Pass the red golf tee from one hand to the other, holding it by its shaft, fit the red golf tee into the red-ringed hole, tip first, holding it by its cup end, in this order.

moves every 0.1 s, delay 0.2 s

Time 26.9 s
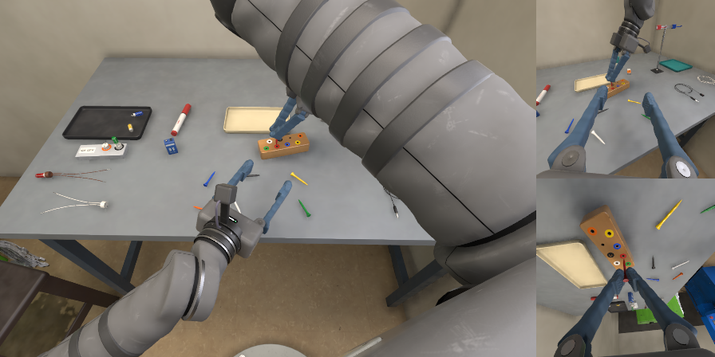C553 R505628383451587500501500400004e499524326 L501610335541524588587519454070e407621235

R501512500
R500513500
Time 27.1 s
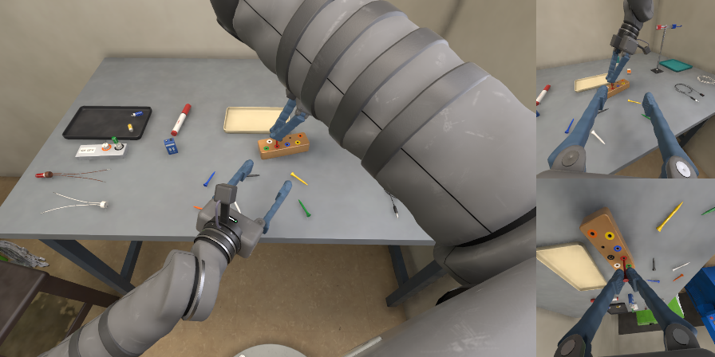C553 R505630383452588499501500400004e499525326 L501610335541524588587519454070e407621235

R500513500
R500512500
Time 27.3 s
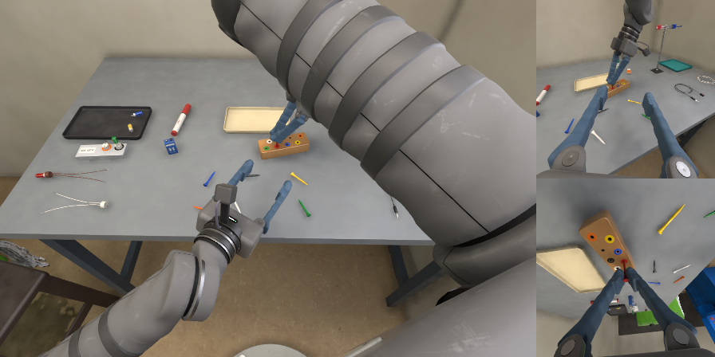C553 R506632383452588499501499400004e499526326 L501610335541524588587519454070e407621235

R500510499
R499508500
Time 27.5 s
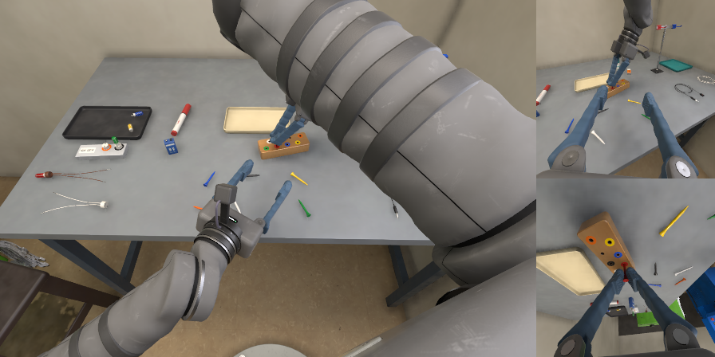C553 R506634383452588499501499400004e499528327 L501610335541524588587519454070e407621235

hold
R500504500
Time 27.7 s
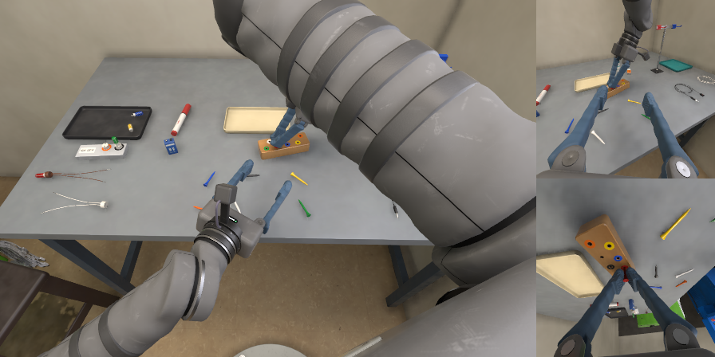C553 R506636383452588499501500400004e499530327 L501610335541524588587519454070e407621235

hold
hold
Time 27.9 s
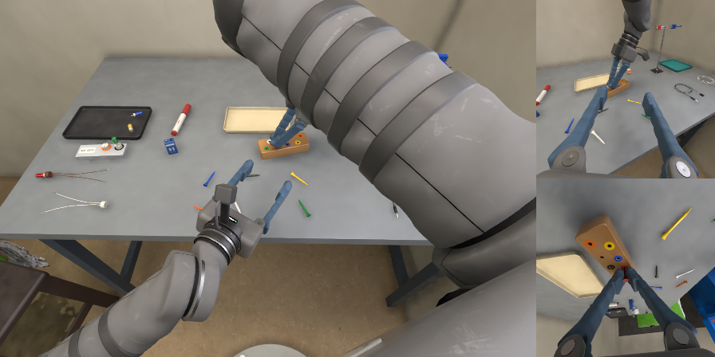C553 R506636383452588499501500400004e499530327 L501610334541524588587519454070e407621235

R500504499500500500518
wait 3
R499503500
